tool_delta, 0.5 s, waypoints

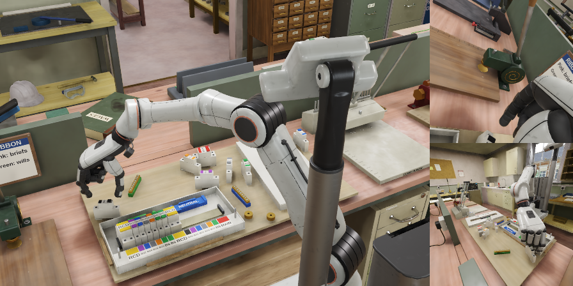R -365 881 1127, 0 100 0, -100 0 0, 43, tips 21 22 177, 21 111 178, 9 61 105, -14 57 94, -30 56 84. Base. Camera 1009, -1 53 85, 100 3 0

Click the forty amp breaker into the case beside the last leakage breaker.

R501498520501500499494t500505500i500496500m500500499r500500500l500500500 B500500500
